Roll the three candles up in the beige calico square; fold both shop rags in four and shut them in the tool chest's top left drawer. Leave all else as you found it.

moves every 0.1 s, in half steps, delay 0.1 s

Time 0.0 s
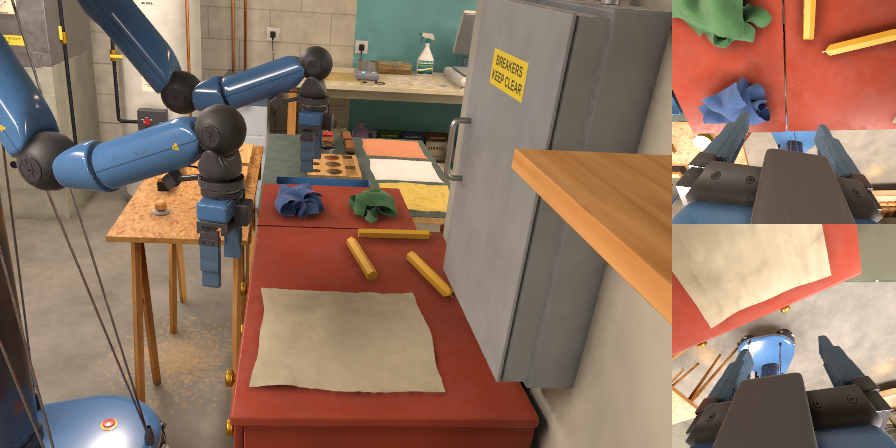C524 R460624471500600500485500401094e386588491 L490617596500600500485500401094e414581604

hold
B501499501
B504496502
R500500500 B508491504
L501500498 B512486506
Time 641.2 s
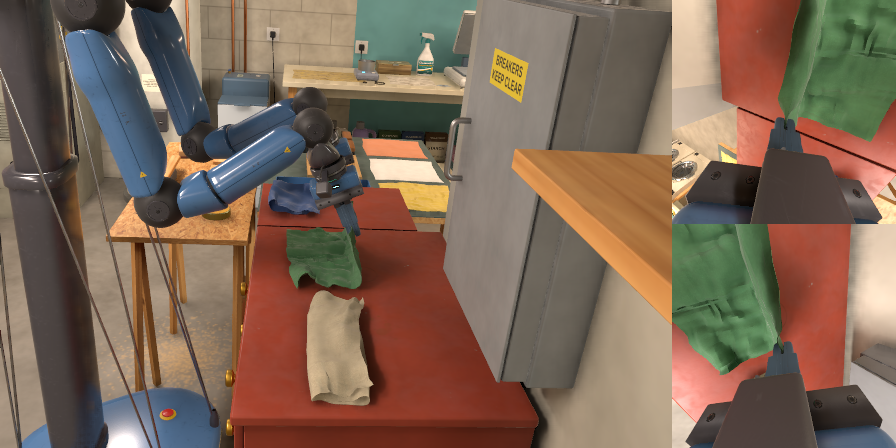C524 R515631531541591502591459505002e421615519 L512631579542591502409542494003e422612609

R464514499501500488500 L464514497499500488500
R464514499501500488500 L464516497501500490500
R468514498501500490500 L466514498501500490500
R472512498499500492500 L472510498499500492500
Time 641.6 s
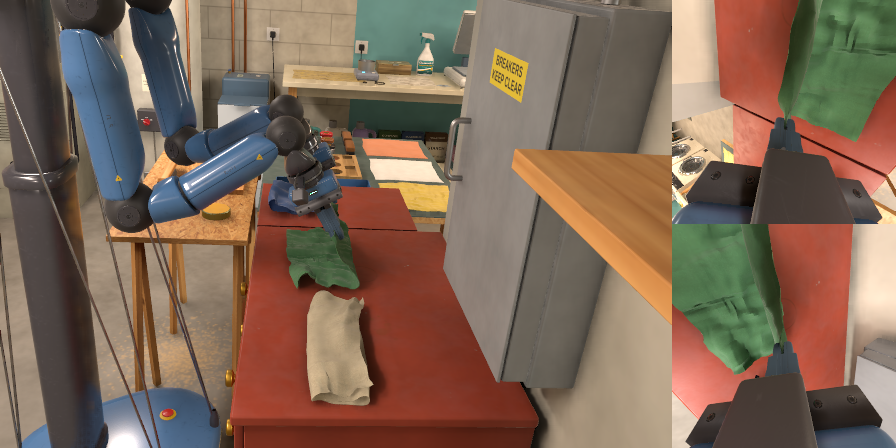C524 R506634531550587502587450504002e404618517 L502634579550587503413550495003e409616613

R480508499500500494500 L480508499500500494500
R490504499 L490506501
R496502498 L496504500
R500502500
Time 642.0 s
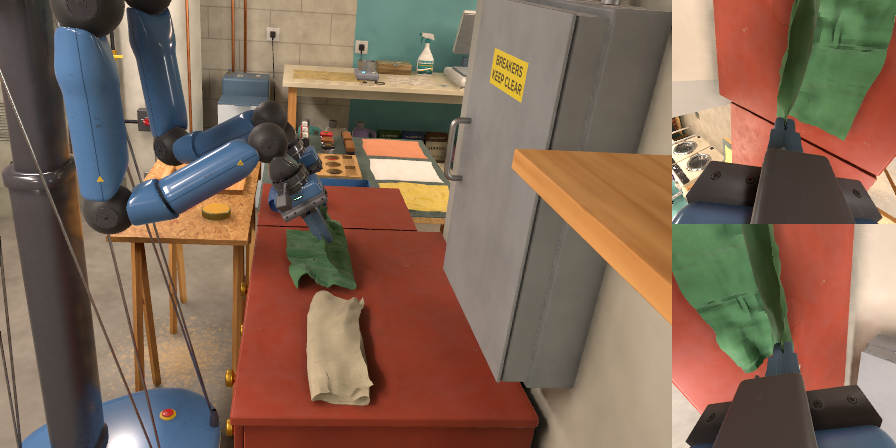C524 R502636531553585502585447505002e400618516 L499636579553585503415553495003e405617615

hold
hold
R496500500500500498500 L496500500500500498500
R494504500 L494504500
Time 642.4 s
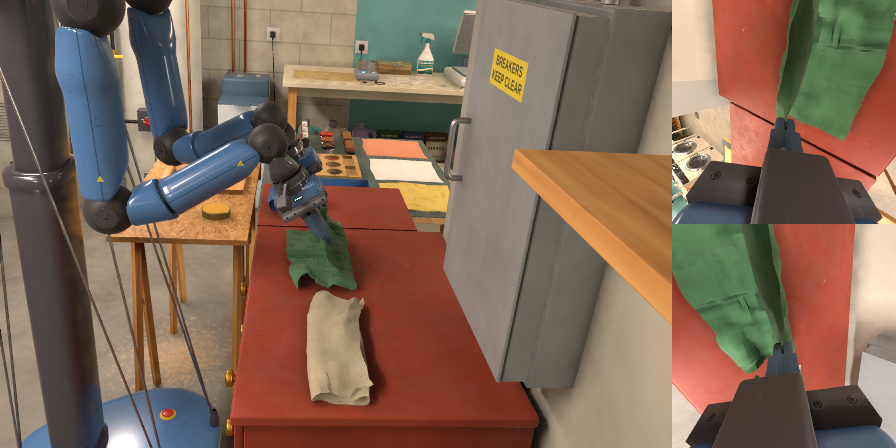C524 R502636531553585502585447504002e399618516 L499636579553585503415553495003e404617616

R490508499500500496500 L490508499500500496500
R486510499500500496500 L486510499
R484512499502500494500 L482514499502500496500
R480516499502500494500 L480516499502500494500
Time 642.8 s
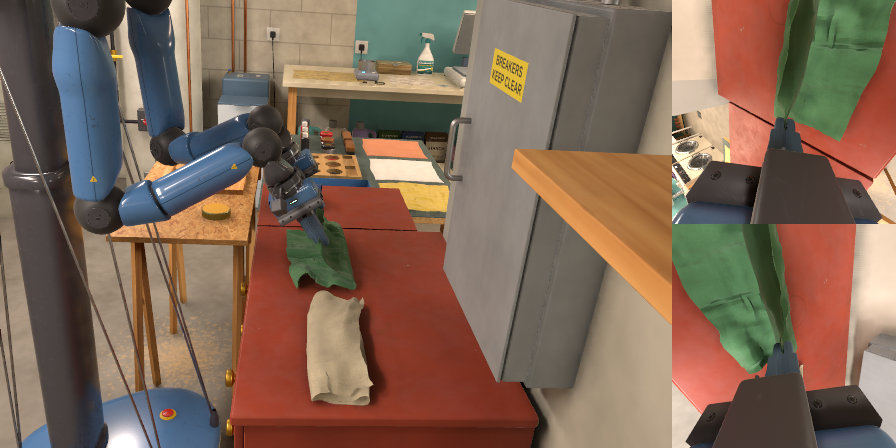C524 R500638531555584502584445505002e395618515 L497638578555584503416555495003e402617617

R480518499500500494500 L478516498499500492500
R480516499500500494500 L478516498500500494500
R480516499502500494500 L480518499500500494500
R480518499502500494500 L480518499500500494500
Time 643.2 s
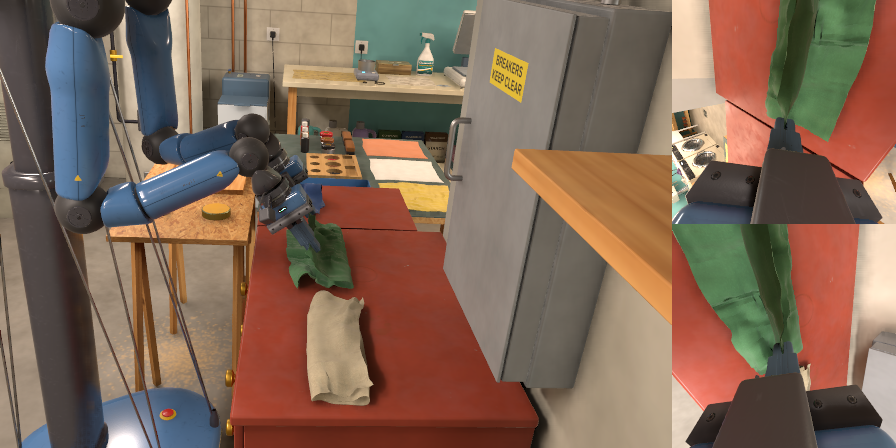C524 R496642530559581503581441504002e385617513 L491642578559581503419559495003e394618621

R482518499500500494500 L480518499502500494500
R482518499500500494500 L482518497502500494500
R484520499500500494500 L482520499500500494500
R484522499500500494500 L482522499500502496500
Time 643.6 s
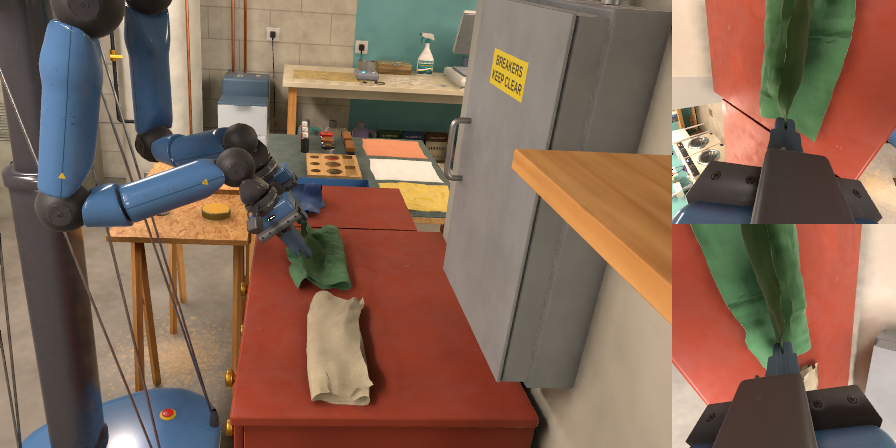C524 R492645530562578503578438504002e379616511 L488645578562578504422562495003e391618624

R484522499502500494500 L484522499500502496500
R486522499 L484522499500500494500
R488520499500500496500 L486518499
R488516501500500496500 L488514499502500496500
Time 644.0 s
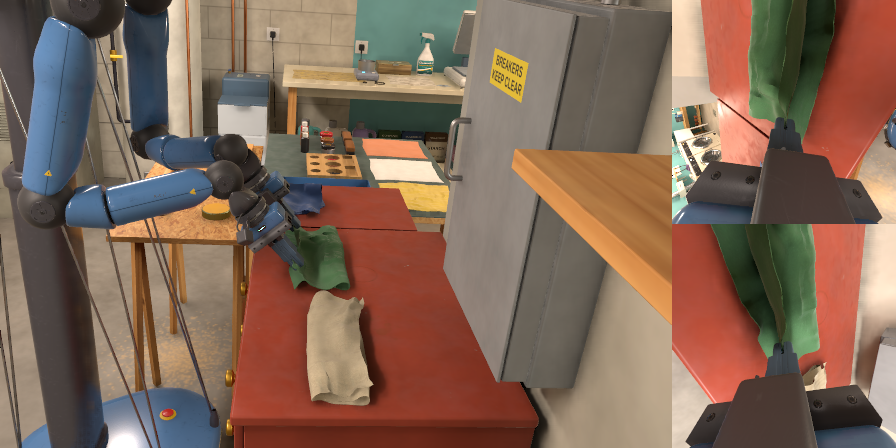C524 R488651530565576503576435504002e372614509 L483651578566575503425566495003e386617629

R492510501500500496500 L492512499
R496506500 L496508498500500498500
hold
L498500500
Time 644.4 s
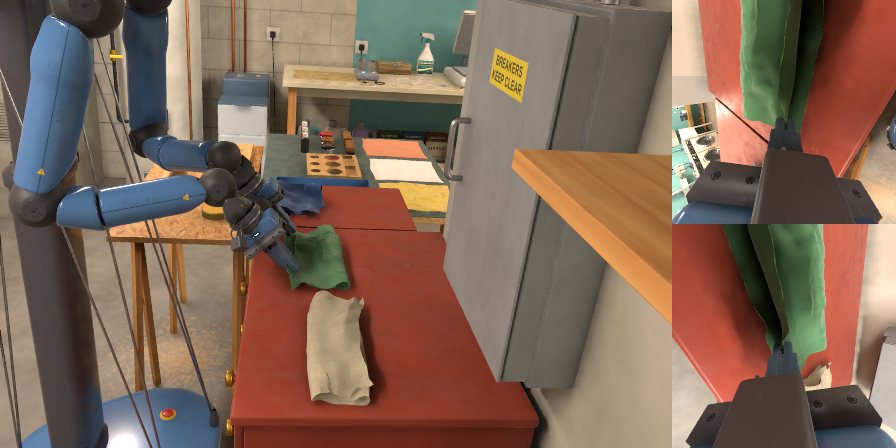C524 R487653530567574503574433504002e370613508 L482653577567574504426567496003e385617630

R500500500
hold
R500500498500500500490 L500500500500500500490
hold
R500498500500500500510 L500498500500500500510
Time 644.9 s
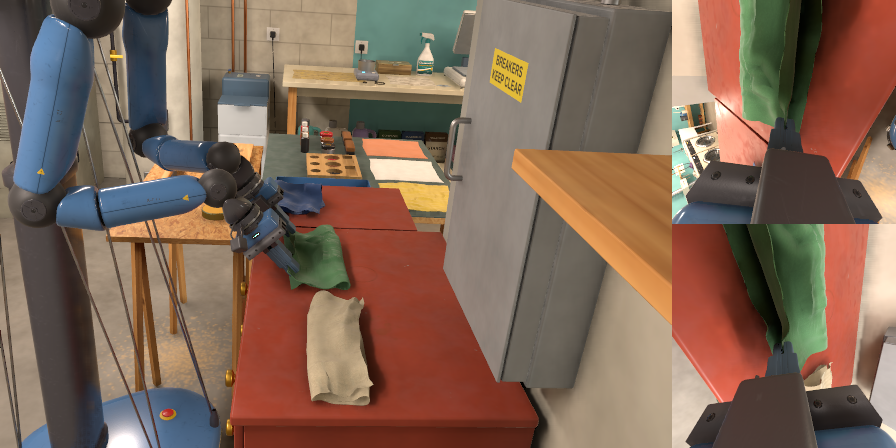C524 R487653530567574503574433504002e370613508 L482653577567574504426567496003e385617630

R500498502500500500505 L500498500500500500504
R502498502500500500507 L502498500500500500506
R502498500 L502498500
R502498500 L500498500500500500509
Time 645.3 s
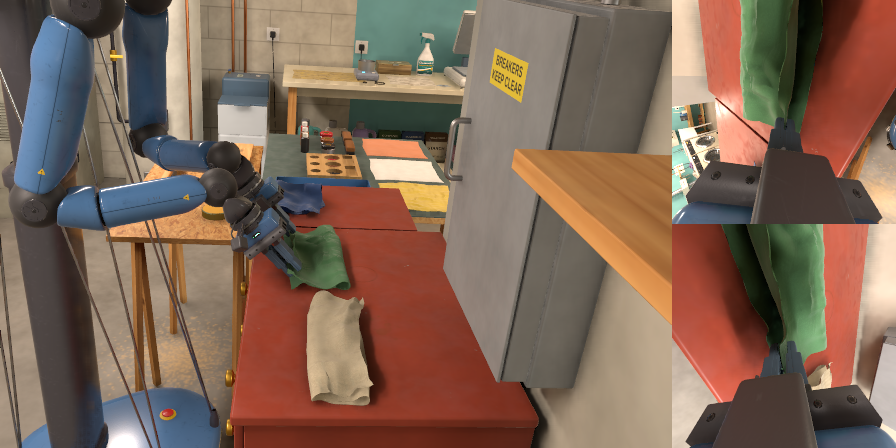C524 R487653530567574503574433504012e371613508 L482653577567574504426567496007e385617630

R502496500500500500494 L500496500
R502496500500500500507 L500496500500500500503
R500498500
R496498500500500500508 L498498500
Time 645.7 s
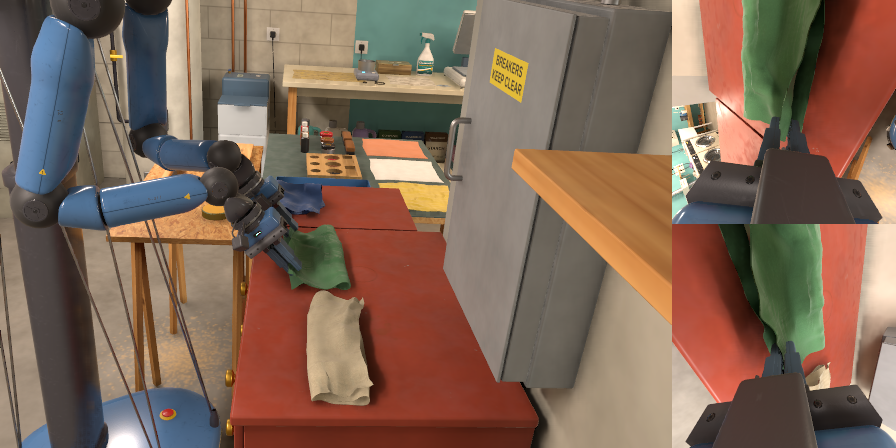C524 R488652530567574503574433504005e371613508 L482652577567574504426567496015e385617630

R490498499 L492498501
R484498499 L486498499
R478498500 L480500499
R476500498 L478500500500500500503
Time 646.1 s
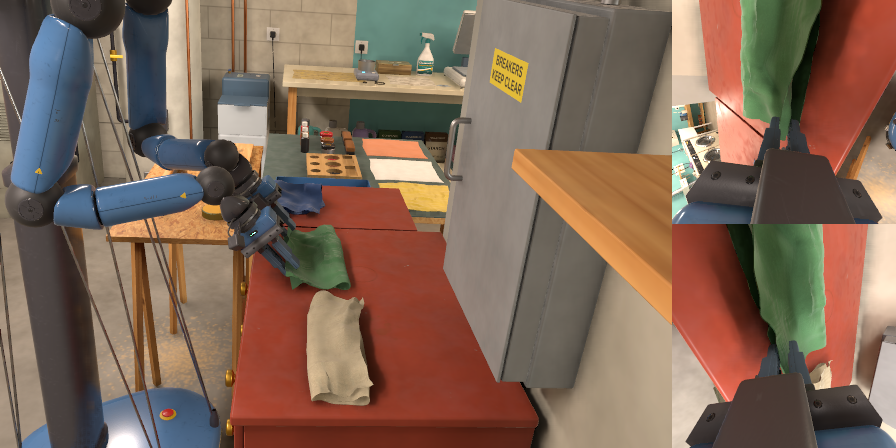C524 R485652530567574503574433504016e369613508 L480652577567574504426567496015e385617630

R478496498 L480496499
R482492499500500502504 L484492499500500502505
R488488499500500506500 L488488499500500506500
R492482499501500508507 L492482501499500508504
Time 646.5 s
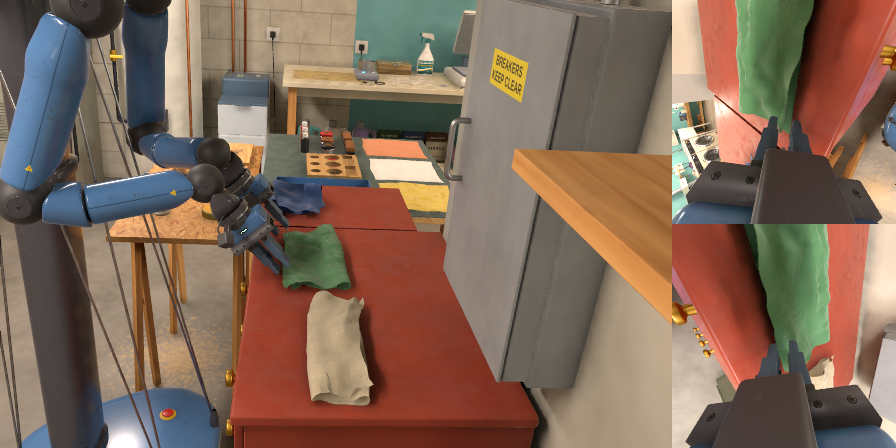C524 R480650530565576503576435504016e365611506 L475650577565576504425565496020e383617633

R496478498499500508500 L496478500499500508500
R498476498499500508510 L498476500501500508503
R498474498501500508500 L498474500501500508500
R496476498501500508503 L498474502499500508500
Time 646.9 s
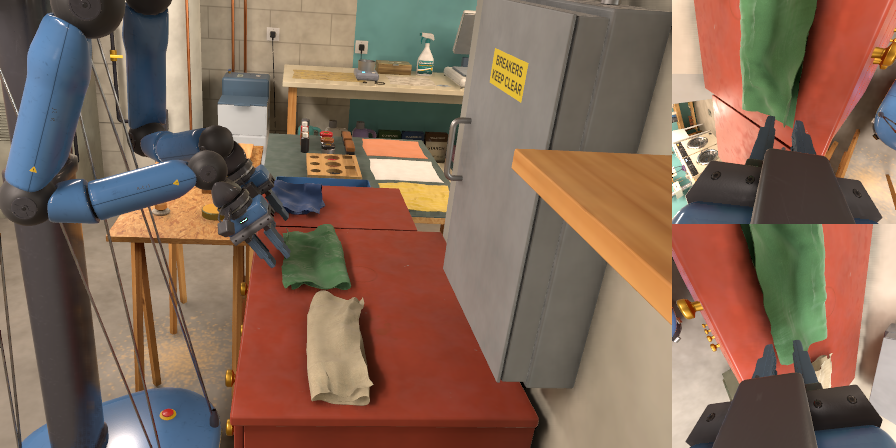C524 R479646529561579503579439504026e367612507 L475646577561579503421561496027e384617631

R496478498499500508500 L496478502499500508500
R498480500498500506500 L498482500500500506503
R500488500500500504500 L500486500500500504500
R500492500500500504500 L500492500500500504500
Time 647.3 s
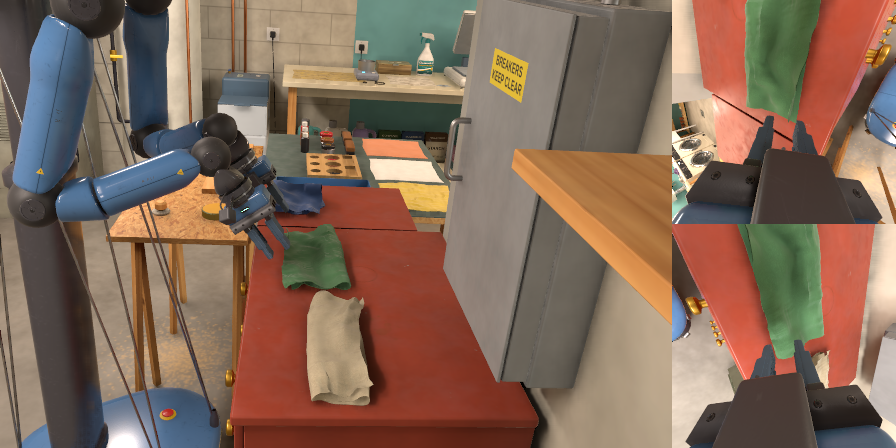C524 R479641529557582503582443504029e370613508 L474641577557582503418557495030e387618628

hold
L500498500
hold
hold
R504500502500500502497 L504500498500498502497
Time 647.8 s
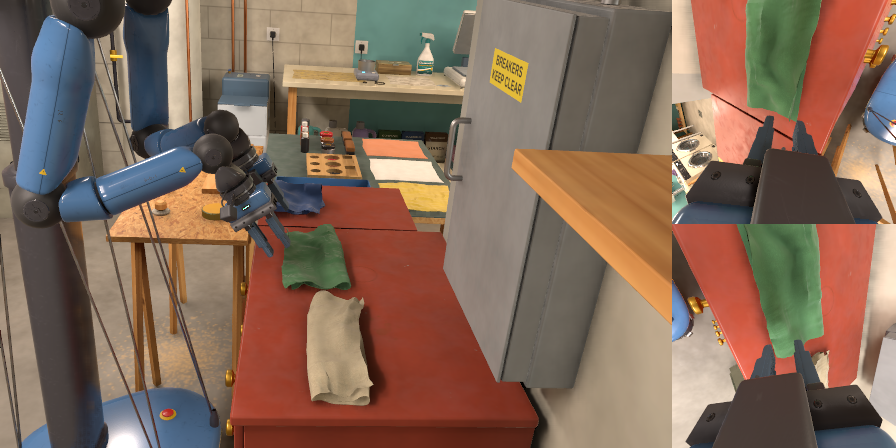C524 R479641529556583502583444504029e371613509 L474641577556583503417556495030e387618628

R510500503500500504491 L512500495500498504500
R520498505501500508500 L521500490499500508500
R529498508499500512481 L531498484499500512500
R535500512499500516500 L539498479499500516484
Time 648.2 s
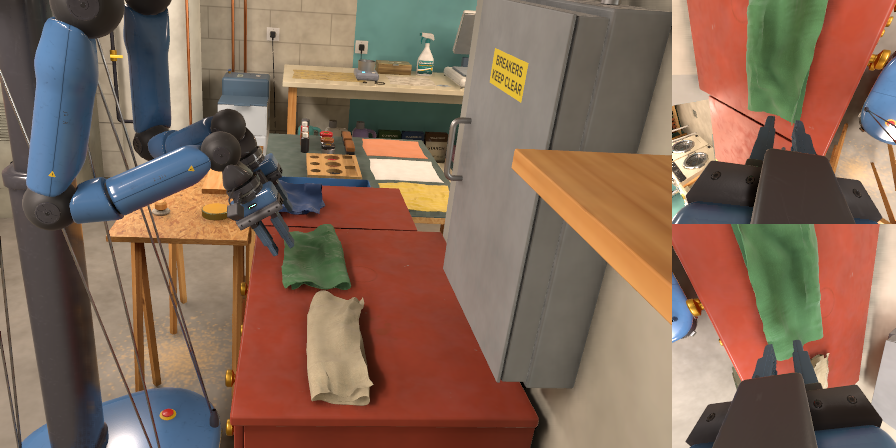C524 R483641530551586502586449504011e379616511 L478641575551586503414551495027e393618623

R539500513499500518495 L544500477499500518480
R541500513499500518500 L544500477499500518500
R541502513499500518495 L545500479499500516495
R541504511499500518500 L545504483499500516500
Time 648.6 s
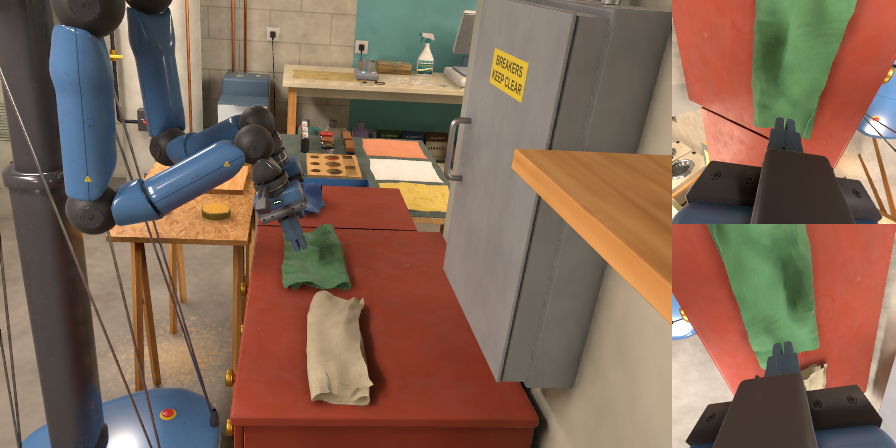C524 R490641533540592502591460505000e393618514 L487641571540592503409540494000e403617615

R541506509499500518500 L545506485497500518500
R543510509499500518500 L545508485497500518500
R545512509499500518500 L545512487499500518500
R543512509499500516500 L545512489499502518500
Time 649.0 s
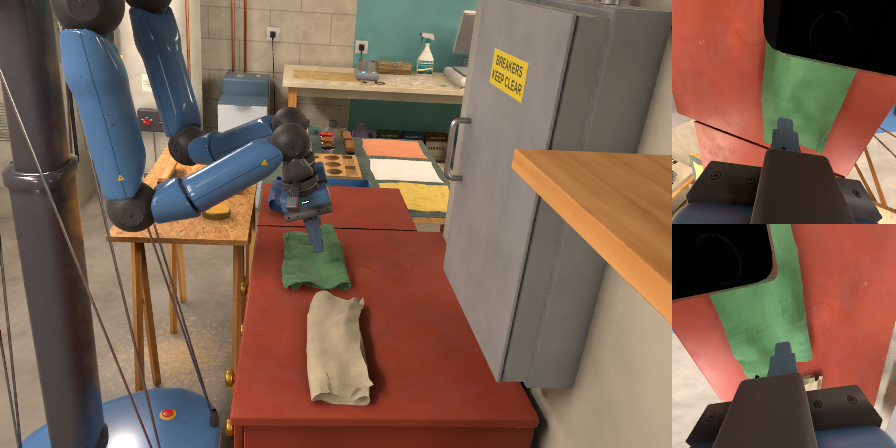C524 R501643535525597501597475505000e414616519 L499643567525597502404526494000e420612606

R541514509499500516500 L543514489499500516500
R533520508499500514500 L535522491499500512500
R525528506499500510500 L526528494499500508500
R514532503 L516530497498500504500
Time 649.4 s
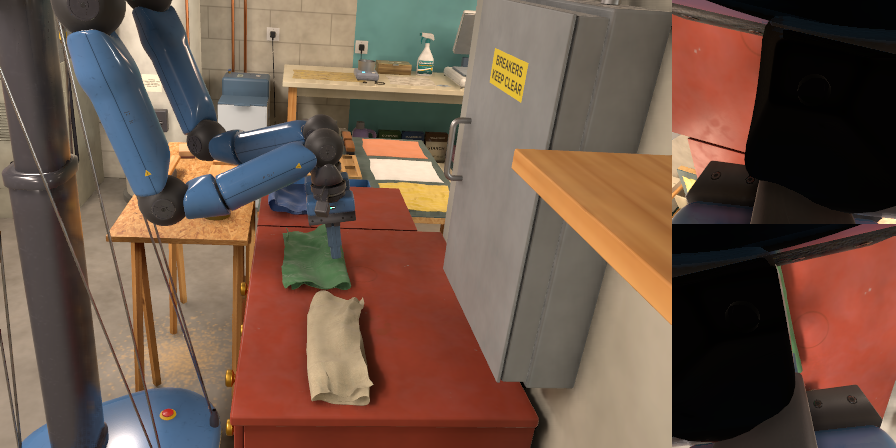C524 R509648537514599500599486505000e425614521 L507648565515599501401515494000e430607602

R506532502 L506532498500500502500
R502524500500500500500 L502524500
R500516500 L500516500
L500508500
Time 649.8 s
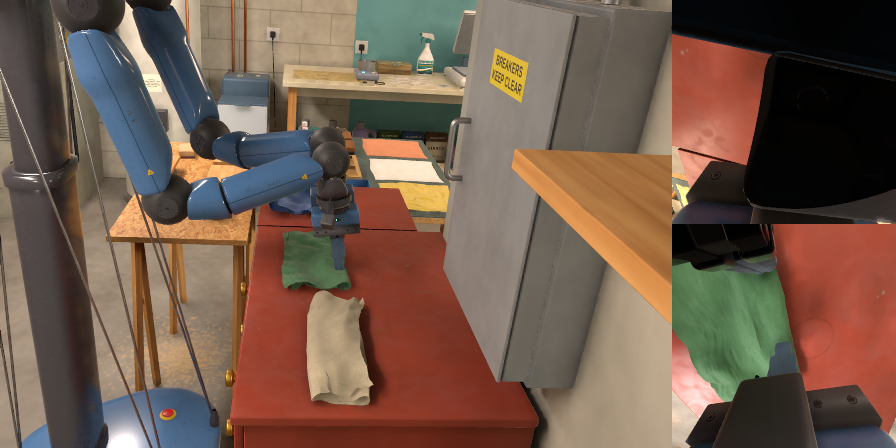C524 R510654537514599500599486505000e425614521 L508654565514599501401514494000e430607602

R500502500
hold
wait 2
R500502500 L500502500
L500504500
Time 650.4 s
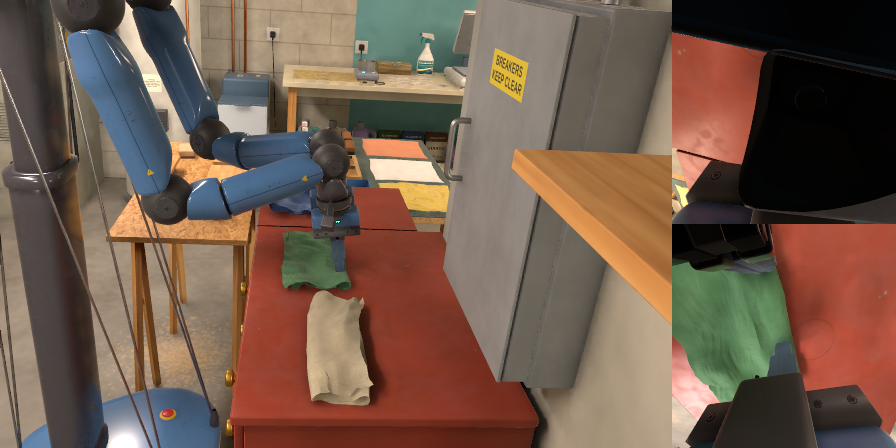C524 R510654537514599500599486505000e425614521 L508654565514599501401514494000e430607602

R500502500 L500504500
R500502500 L500504500
R500504500
L500502502
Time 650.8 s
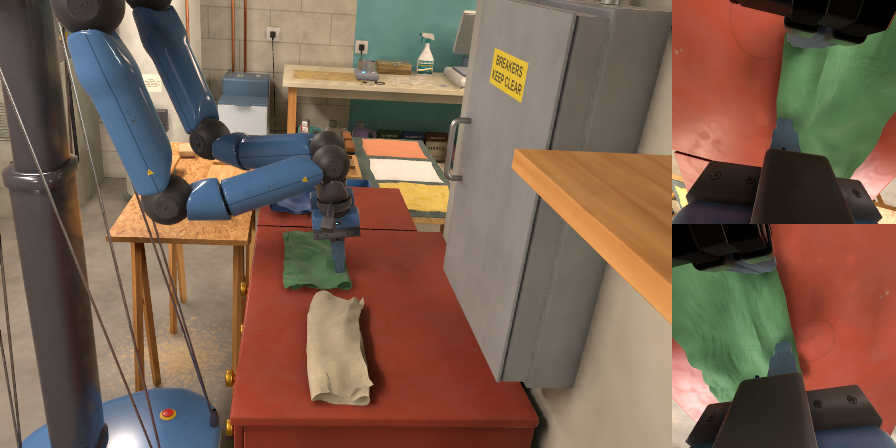C524 R510655537514599500599486505000e425614521 L508655565514599501401514494000e430607602

R502502494 L498502506
R503502488 L499504512
R503504484 L499502516
R501504484 L497502516
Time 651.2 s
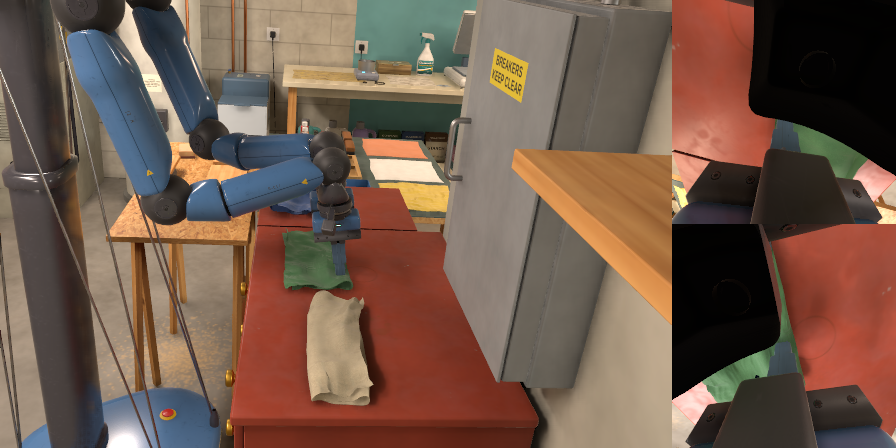C524 R510656535514599500599486505000e425614521 L508656567514599501401515494000e430607603

R501502486 L497504516
R501502484 L497504516
R501504484 L497504516
R501504484 L497504516
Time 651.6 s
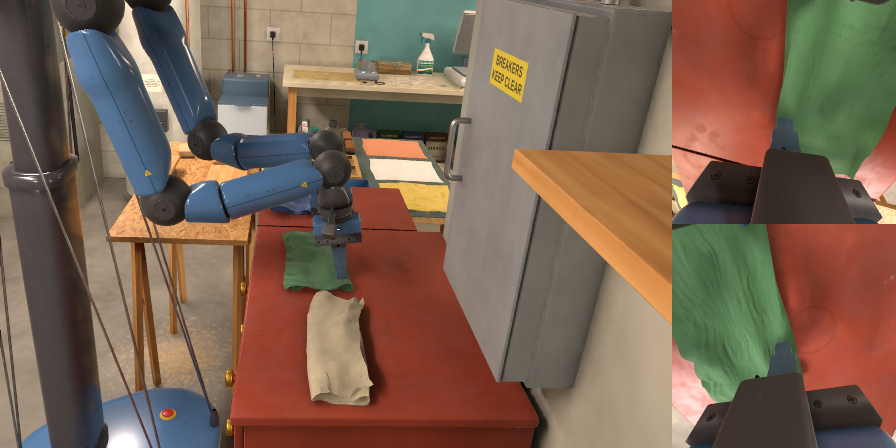C524 R511656532514599501599486505000e425614520 L507656570515599501401515494000e428608605

R503504484 L497504518
R503504482 L497504518
R503504482 L497504518
R501504482 L497504518
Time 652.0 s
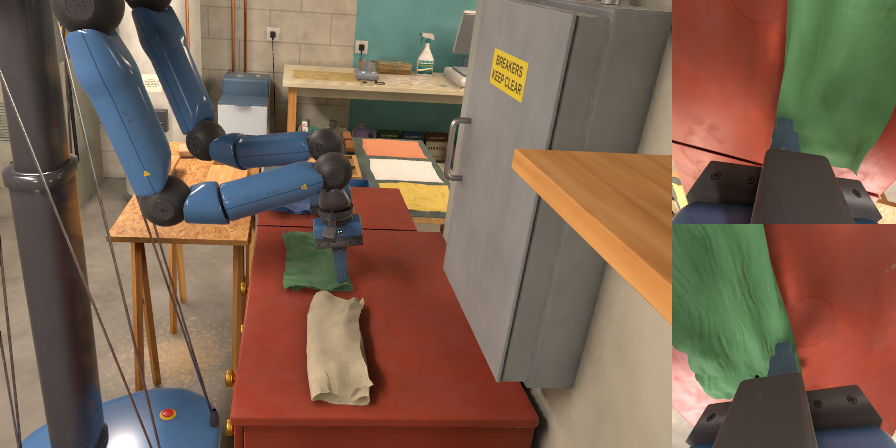C524 R511656528514599501599486505000e425614519 L507656574515599500401515494000e427609607

R501504482 L497504518
R503504482 L497506516
R503504482 L497506516
R503504484 L497506518
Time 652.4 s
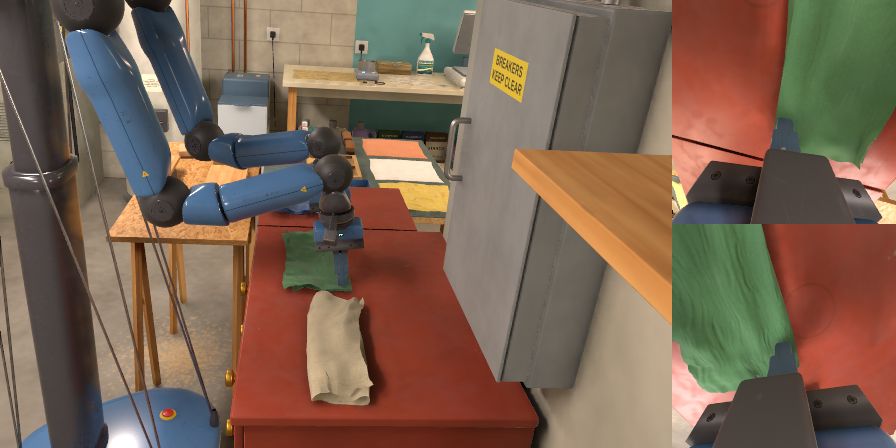C524 R512656525514599501599486505000e425614518 L506656576515599500401515494000e426610608

R501504490
L498506506
hold
hold
R500498498500500500510 L498500504500500502510
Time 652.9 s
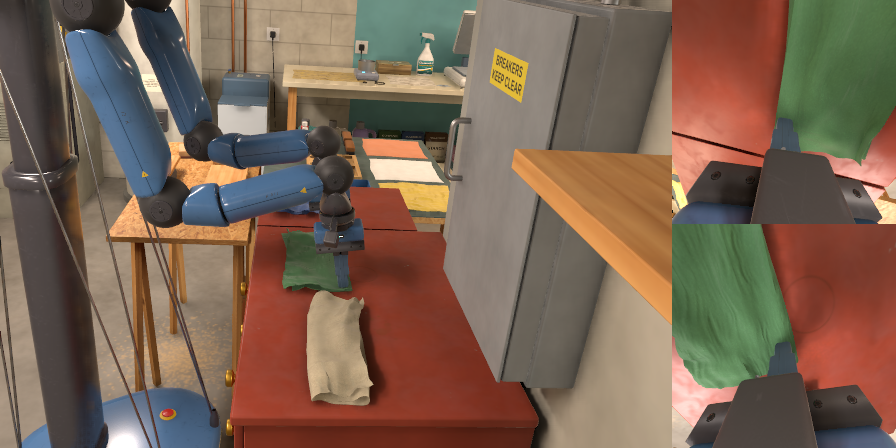C524 R512656524514599501599486505000e425614518 L506656578515599500401515494000e425610609

R500492498500500500509 L498494504500500502509
R500480500500500498500 L500480502502500500500
R498468504500502496512 L500468502502498496518
R494462506502508494500 L498460506500496494500
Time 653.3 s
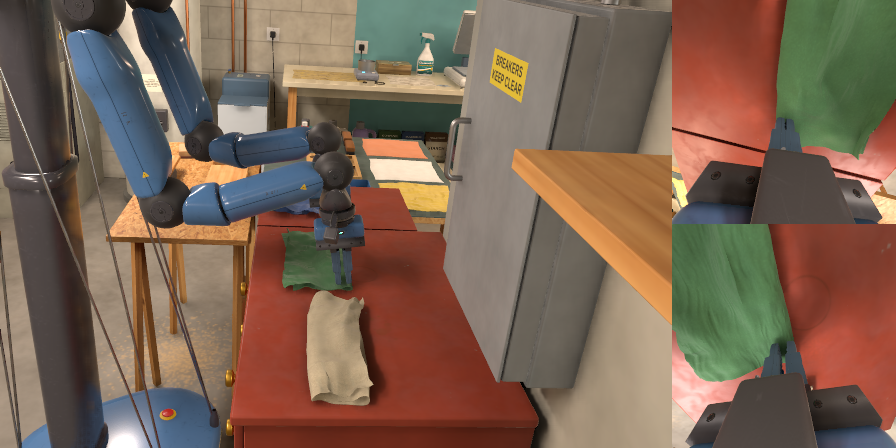C524 R512653523515599501599485505008e425614517 L506653579515599501401515494008e425610609

R493458509503514490521 L497458512498492494521
R491456513505518488500 L497456518497488492500
R491458513507520487514 L498458522497486490513
R493464513507520487500 L500464522499486490500
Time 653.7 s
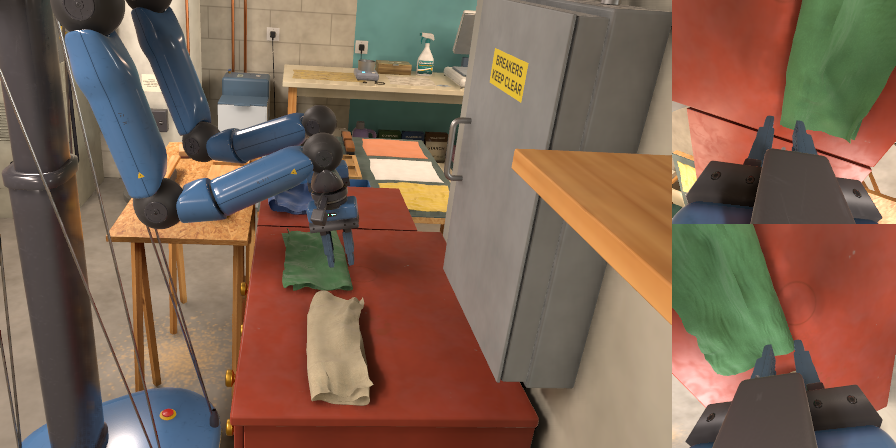C524 R510642526524597502597476491037e422615518 L505643583521598501403521485038e423611610

R493470511505518490503 L499470520499486490503
R496478506503514492500 L499478514498490494500
R498486504502508496500 L499486508500496496500
R498494502502504498500 L500494502500498498500
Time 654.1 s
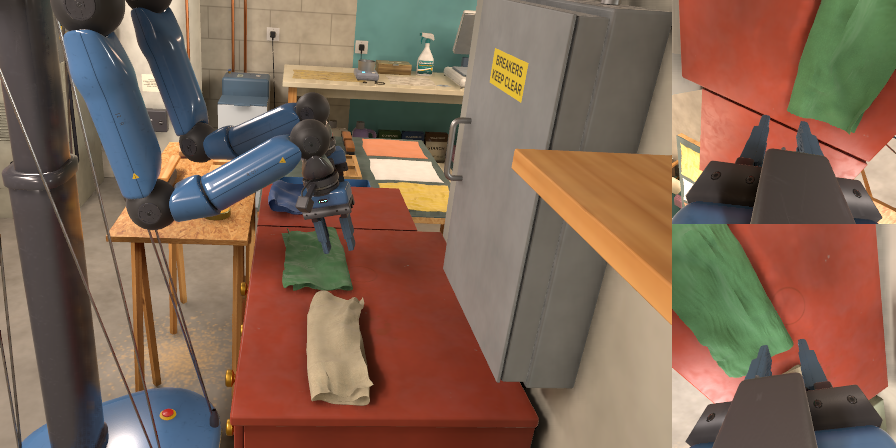C524 R509638527530595502594470481040e419615518 L505638586526597501406526478041e422612612

hold
hold
L500500500
B499500500
B493499500
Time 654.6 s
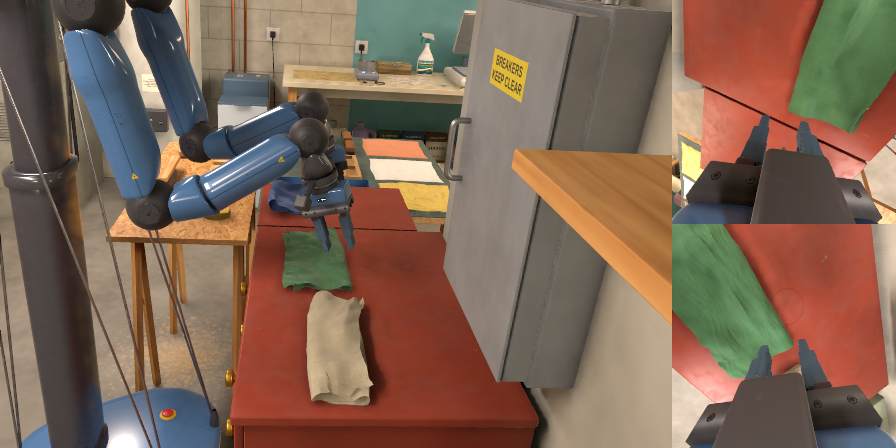C524 R509637528531595502593470479040e419616518 L506637586527596501406526477041e422612612

B481498500
B467496500
B455494500
B446493500
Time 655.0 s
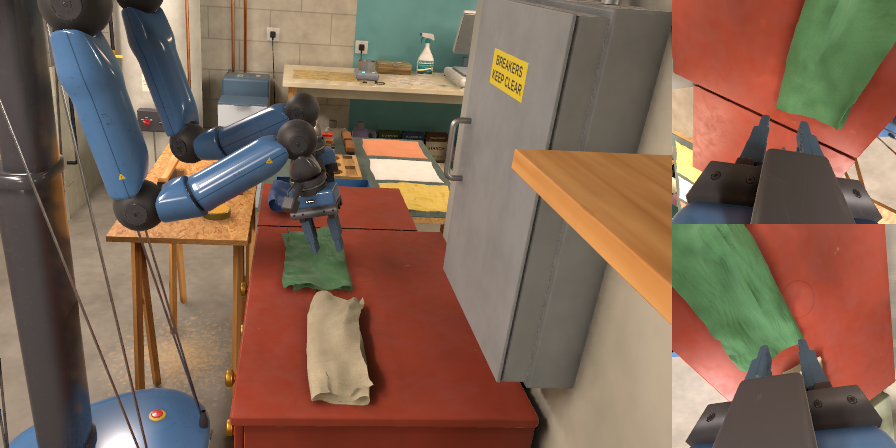C524 R500638526530595502593471479040e411616517 L497638584526597501406525477041e414612610

B441492499
B440492499
B443493500
B448494500
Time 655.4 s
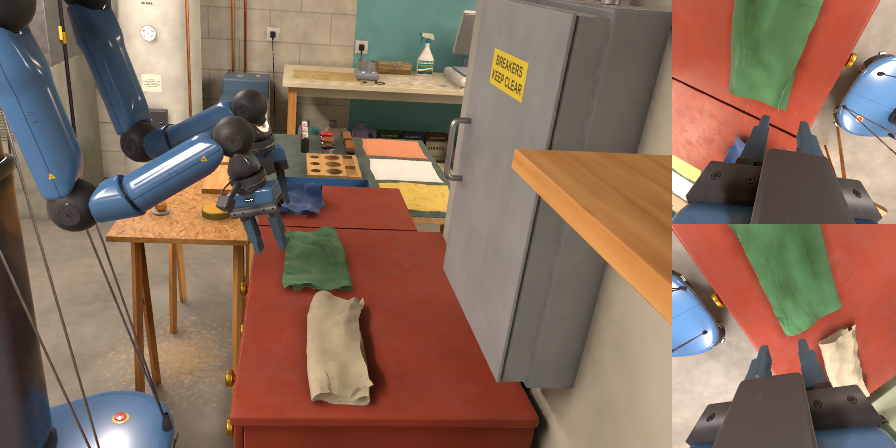C524 R469637520531595502593470479040e380616511 L466637578527596502406527478041e383612604

B456494500
B466495500
B479497500
B492499500
